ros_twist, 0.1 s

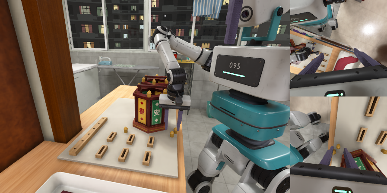R 337 -102 68, -8 -15 -98, 88 -47 0, 44. L 330 200 455, 0 0 -100, 0 100 0, 128. Base. Camera 645 440 442, -28 -90 -34, -95 30 1

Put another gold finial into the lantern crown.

right_twist: {linear: {x: -0.007, y: -0.008, z: -0.080}, angular: {x: 0.00, y: 0.00, z: 0.00}}
right_gripper: {position: 0.044}
left_twist: {linear: {x: 0.000, y: 0.000, z: 0.000}, angular: {x: 0.00, y: 0.00, z: 0.00}}
left_gripper: {position: 0.128}
cmd_vel: {linear: {x: 0.000, y: 0.000}, angular: {z: 0.00}}
